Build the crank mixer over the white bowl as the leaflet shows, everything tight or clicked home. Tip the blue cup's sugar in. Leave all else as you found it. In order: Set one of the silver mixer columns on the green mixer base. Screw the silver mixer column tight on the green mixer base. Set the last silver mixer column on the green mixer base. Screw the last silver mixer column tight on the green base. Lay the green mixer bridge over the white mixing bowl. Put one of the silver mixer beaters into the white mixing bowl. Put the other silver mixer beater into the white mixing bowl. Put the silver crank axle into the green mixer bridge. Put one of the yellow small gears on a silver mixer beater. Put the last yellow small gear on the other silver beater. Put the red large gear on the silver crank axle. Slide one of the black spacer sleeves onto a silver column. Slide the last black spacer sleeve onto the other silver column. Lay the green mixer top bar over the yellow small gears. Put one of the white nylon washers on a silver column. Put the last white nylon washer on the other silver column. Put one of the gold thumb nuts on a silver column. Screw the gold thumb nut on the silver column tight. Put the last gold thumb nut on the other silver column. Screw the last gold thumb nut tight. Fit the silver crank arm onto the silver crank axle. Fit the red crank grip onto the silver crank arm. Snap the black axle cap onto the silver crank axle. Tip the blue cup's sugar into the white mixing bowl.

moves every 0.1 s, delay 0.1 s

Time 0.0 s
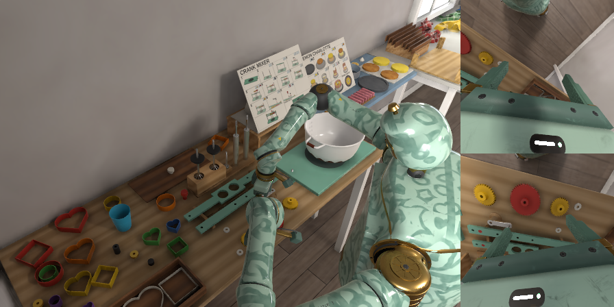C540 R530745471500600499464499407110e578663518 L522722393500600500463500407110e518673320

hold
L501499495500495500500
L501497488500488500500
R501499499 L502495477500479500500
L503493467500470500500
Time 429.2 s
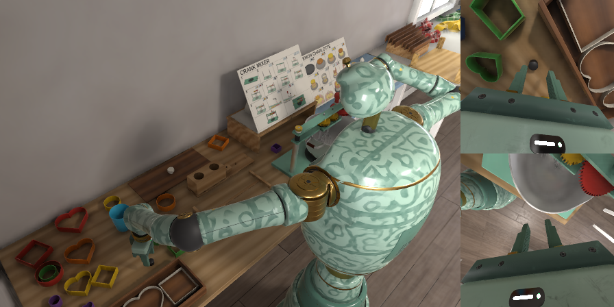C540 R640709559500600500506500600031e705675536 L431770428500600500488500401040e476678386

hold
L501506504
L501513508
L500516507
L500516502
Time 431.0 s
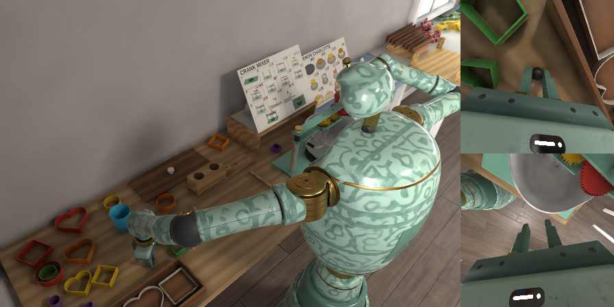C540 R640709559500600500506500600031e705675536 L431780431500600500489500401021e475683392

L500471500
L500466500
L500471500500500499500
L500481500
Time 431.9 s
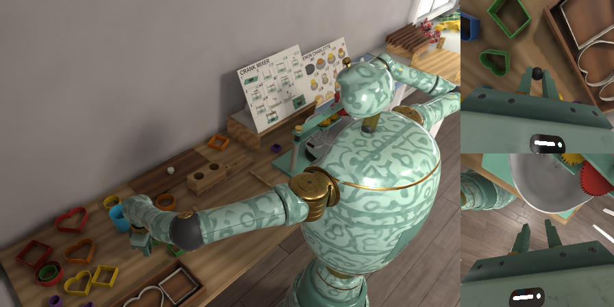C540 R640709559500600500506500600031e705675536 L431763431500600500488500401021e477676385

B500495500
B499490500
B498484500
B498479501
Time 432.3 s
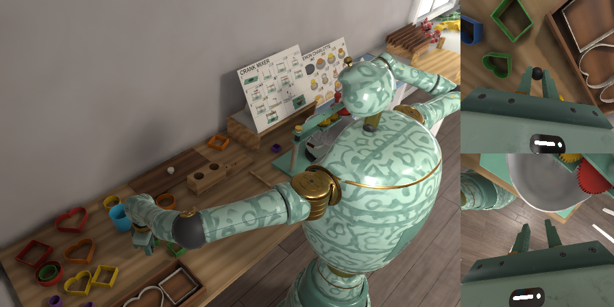C540 R642709561500600500506500600031e707675537 L433763432501600500488500401021e479676386

B498474501
B497469501
B496464501
B496460501
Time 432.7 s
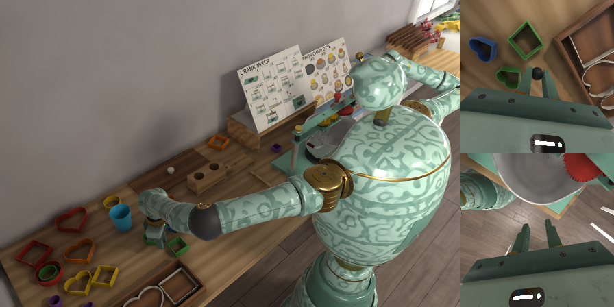C540 R652709569500600500506500600031e716675544 L443763439501600500489500401021e488676393

B496457501
B496454501
B495450501
B495448501
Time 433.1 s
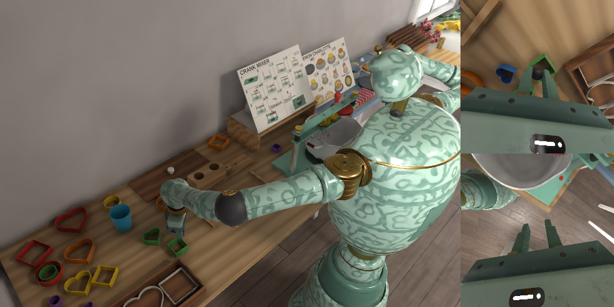C540 R668709581500600500505500600031e731675556 L459763451500600500489500401021e503676404

B495448501
B495446502
B495445502
B495445501
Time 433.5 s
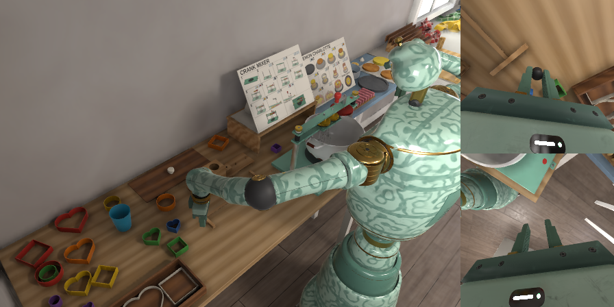C540 R686709595500600500505500600031e749675570 L478763464500600500490500401021e522676417

B495445501
B495447501
B495449501
B495451502
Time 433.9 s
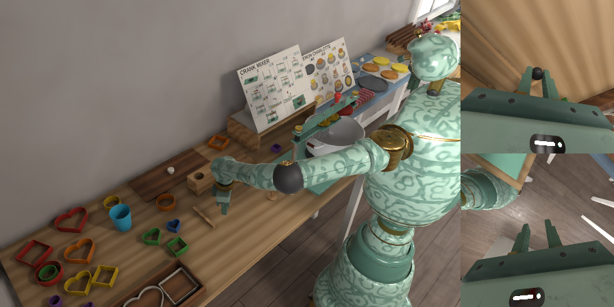C540 R705710610500600500505500600031e768675585 L497763478500600500490500401021e542676432

B495454502
B496457501
B497460501
B497465501
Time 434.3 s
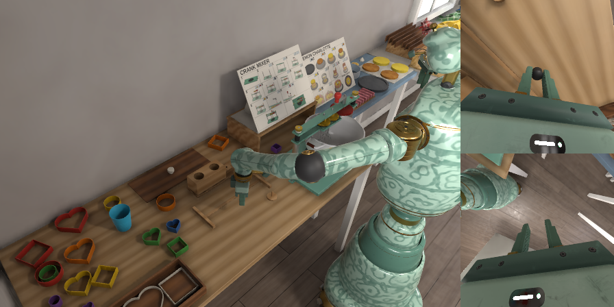C540 R719709621500600500504500600031e784675598 L512763488500600500490500400021e558676444

B497469500
B497474500
B498479501
B499485501
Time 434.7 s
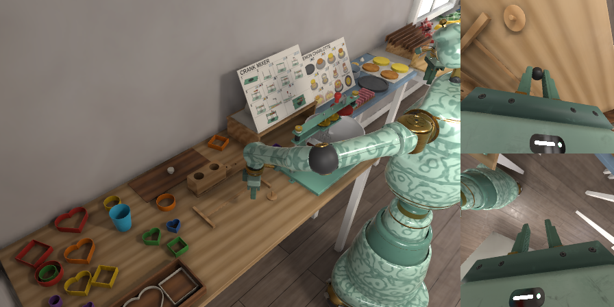C540 R731710630500600500504500600031e795675607 L524763497500600500490500400021e570676452

B499490500
hold
hold
hold
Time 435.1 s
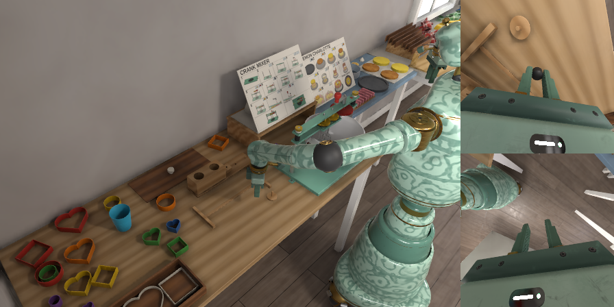C540 R733710633500600500504500600031e799675610 L527763499500600500491500400021e573676455

hold
hold
hold
hold
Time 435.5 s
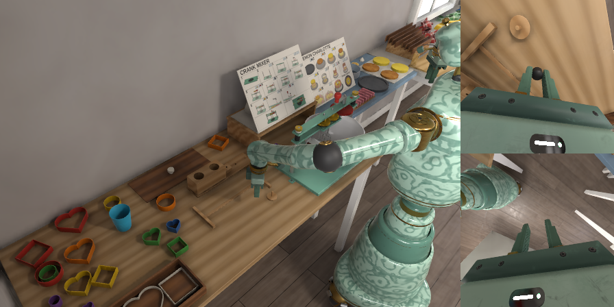C540 R733709633500600500504500600031e799675610 L526763499500600500491500400021e573676455

L504493504
L509484510
L516474516
L521467520
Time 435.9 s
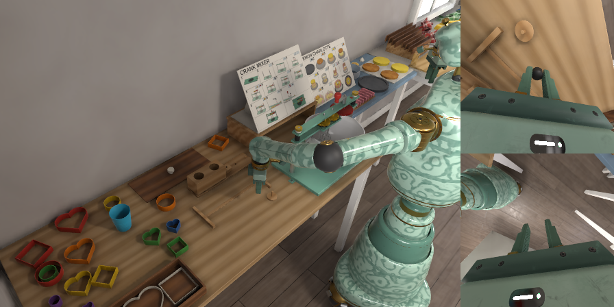C540 R733709632500600500504500600031e799675610 L528760501500600500491500400021e574675454

L523463523500499500500
L524461525
L525460526
L525459526500499499500
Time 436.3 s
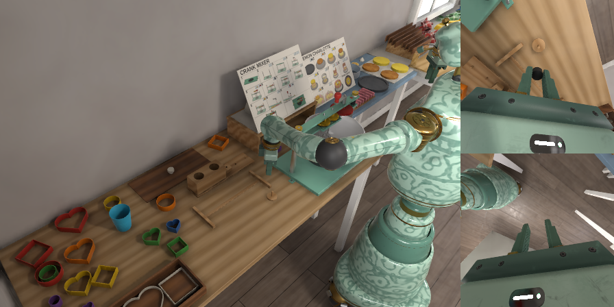C540 R733709632500600500504500600031e799675610 L539742513499600500491500400021e575670452

L525459526
L525460525
L525459526
L525460526500499499500e497479519
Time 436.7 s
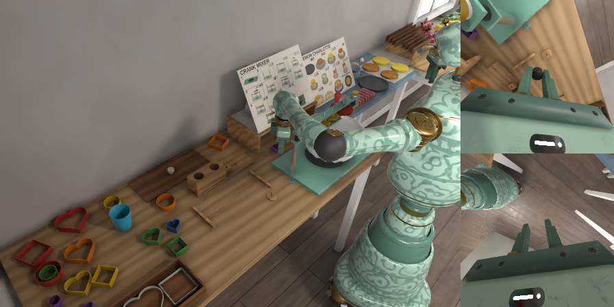C540 R733709632500600500504500600031e799675610 L549726523500600500492500400021e574665455

L527463528e497479522
L529467529
L533476533
L535484536500499500500
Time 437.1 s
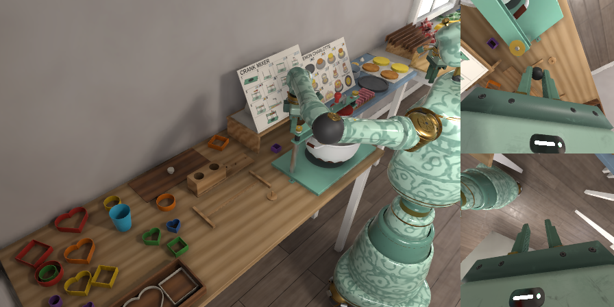C540 R733709632500600500504500600031e799675610 L562708537500600500493500400021e572657464

L536489537
L537489538
L537489538501499500500
L537489537
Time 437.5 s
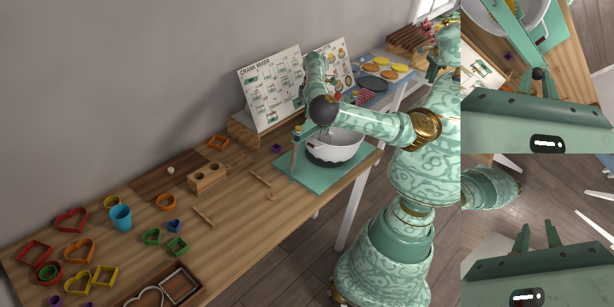C540 R733709632500600500504500600031e799675610 L576704551500600499494499400021e571651480

L537488537
L536488538
L537489538501499499500
L537490538
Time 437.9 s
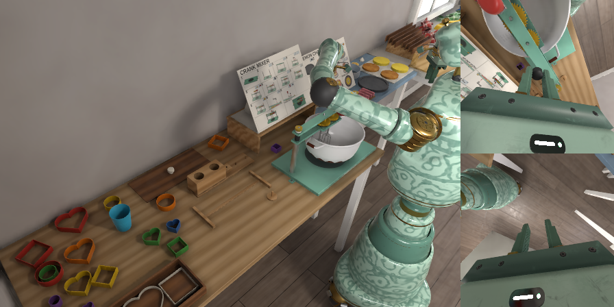C540 R733709632500600500504500600031e799675610 L594698570500600499495499400021e575647499

L537492538
L537494538501499500500
L537497539
L536501538
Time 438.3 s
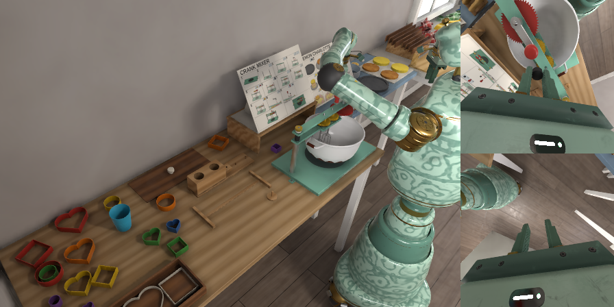C540 R733709632500600500504500600031e799675610 L609695585500600499496499400021e583644518

L528513530
L519523520
L509523510
L502518503
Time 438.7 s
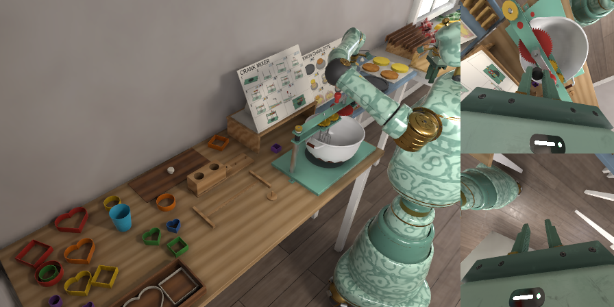C540 R733710633500600500504500600031e799675610 L622701599500600499497499400021e592647532

L499510500501499500500
hold
hold
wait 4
L508500501
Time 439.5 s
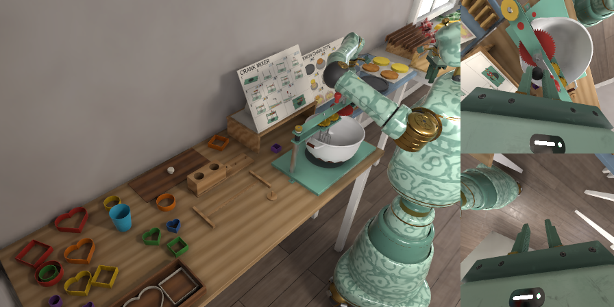C540 R733709632500600500504500600031e799675610 L622705599500600500498500400021e592650533

L515501502
L514504502
L508506502
L503505500
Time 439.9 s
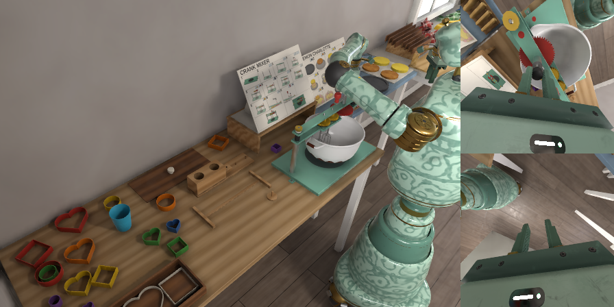C540 R733709633500600500504500600031e799675610 L626706600500600500498500400021e594650535

hold
hold
L500499500
hold
hold
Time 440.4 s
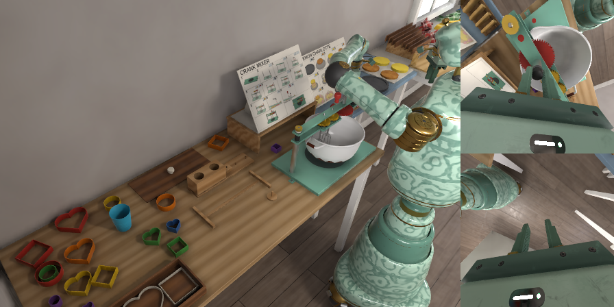C540 R733709632500600500504500600031e799675610 L627707600500600500498500400021e594651536

L499500500
L499503500
L500506500
hold
L500501500
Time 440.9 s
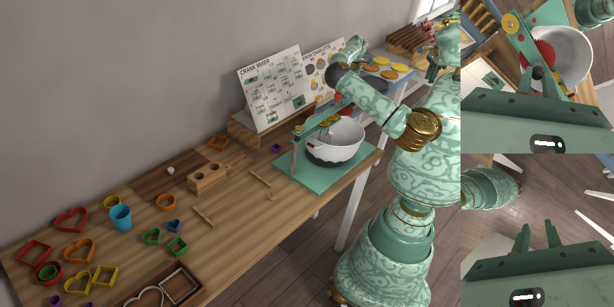C540 R733709632500600500504500600031e799675610 L627709600500600500498500400021e594652536

hold
hold
L500504500
L500507500
L500508500
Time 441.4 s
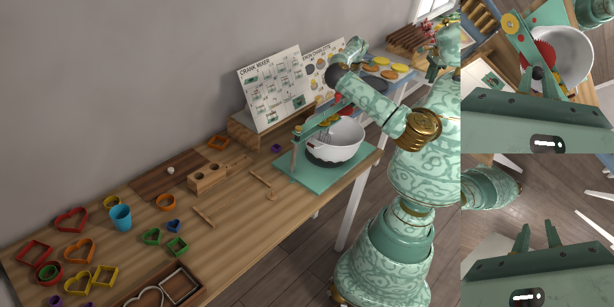C540 R733709632500600500504500600031e799675610 L627710601500600500498500400021e594653536

L500508499
L500508500
hold
hold
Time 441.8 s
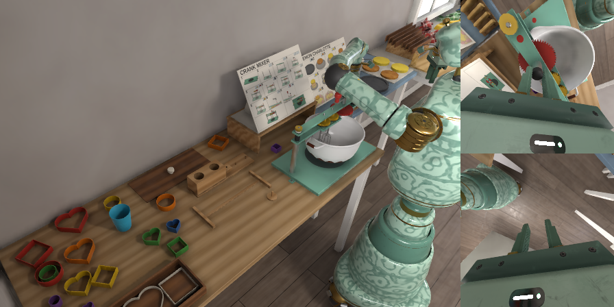C540 R733709632500600500504500600031e799675610 L627710600500600500498500400021e594653536

L499503500
L499499500
L499496500
L500494500
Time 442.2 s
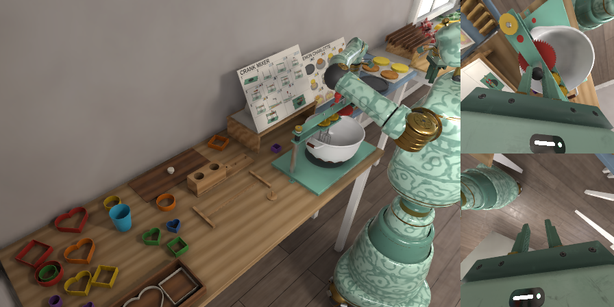C540 R733710633500600500504500600031e799675610 L627710600500600500498500400021e594653536

L500495500
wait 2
L500498500
L500501500501500500519
hold
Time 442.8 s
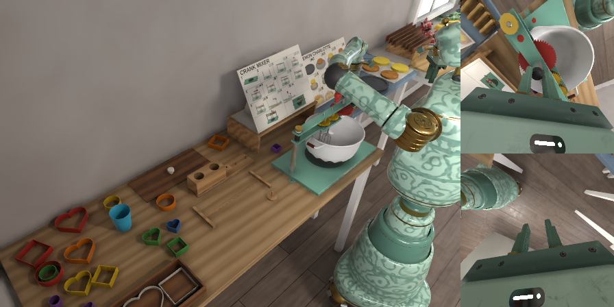C540 R733709632500600500504500600031e799675610 L627710600500600500498500400021e594653536

hold
hold
L500499499
L500491499
L500481499
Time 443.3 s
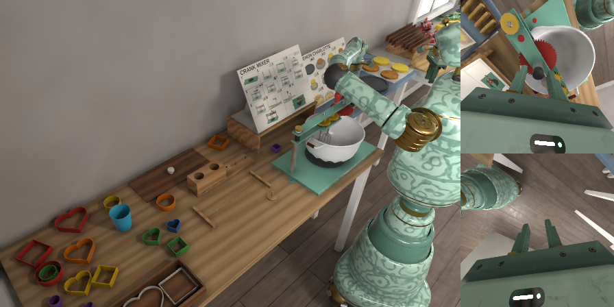C540 R733709632500600500504500600031e799675610 L627710601500600500498500400040e593653536

L500472499
L497468498500500501500
L483475493500501503500
L467485487500501505500
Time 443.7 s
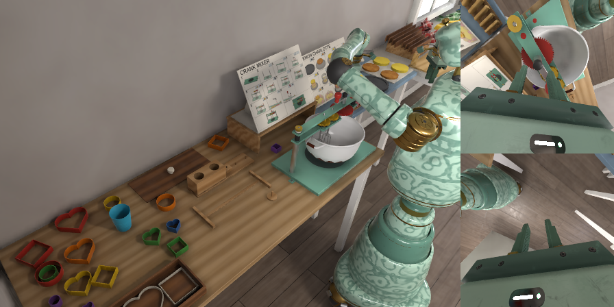C540 R733709632500600500504500600031e799675610 L626699600500600501498501400040e595646535

L455493482500501507500
L450500480500501509500
L449508479500501509500
L451515480500501508500
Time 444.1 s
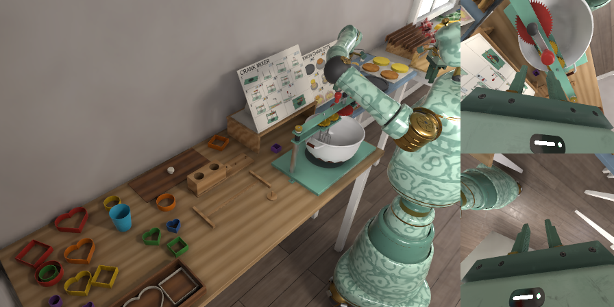C540 R733709632500600500504500600031e799675610 L611695594491600501496501400040e589642525

L452520480500501508500e481510477
L452521481500501508500
L452521481500500508500
L453521481500500509500
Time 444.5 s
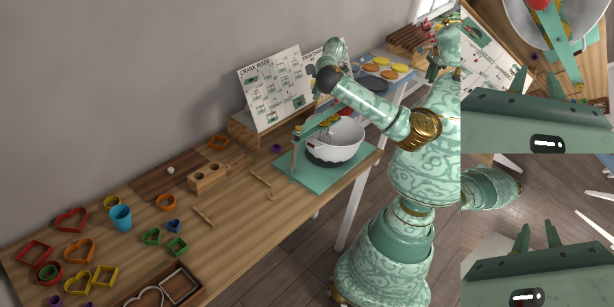C540 R733709632500600500504500600031e799675610 L586704584478597502494500400040e581645513

L453521481501501509500
L453521481501501508500
L453521480500501508500
L453521481500501508500
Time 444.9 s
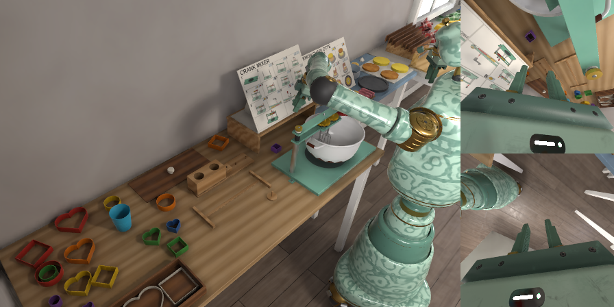C540 R733709632500600500504500600031e799675610 L565713576466594503493501400040e575650503

L453520481501501508500
L452520481501501509500
L453521481501501509500
L453521481501501508500
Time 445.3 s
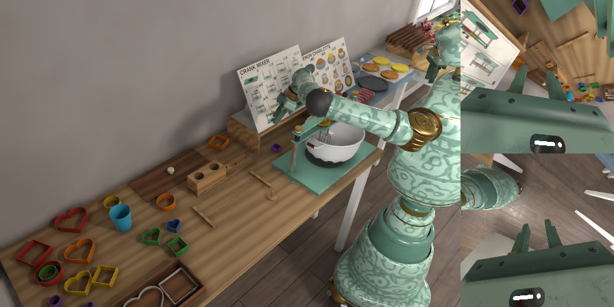C540 R733709632500600500504500600031e799675610 L544723567455589504492500400040e571655495

L454521482501501508500
L454522482501500508500
L454524482501501508500
L455525482501501508500
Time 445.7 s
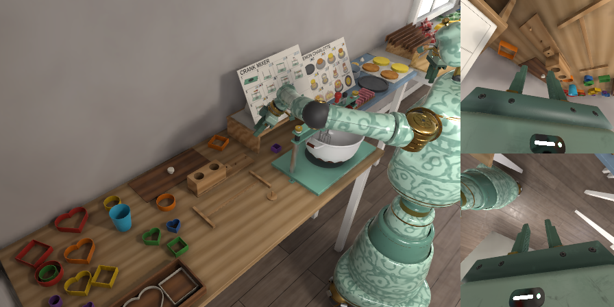C540 R733709632500600500504500600031e799675610 L523733559445583505491500400040e569663489

L456526482502501508500
L456526483502501508500
L459524485501501508500
L465520487501501507500
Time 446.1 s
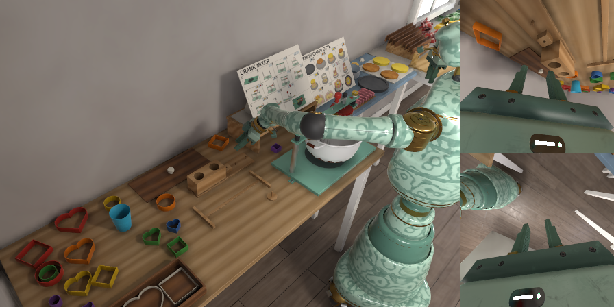C540 R733709632500600500504500600031e799675610 L506743551437577507490500401040e569673488

L474515490501501505500
L483509494501500503500
L492504498
L499501500501500501500
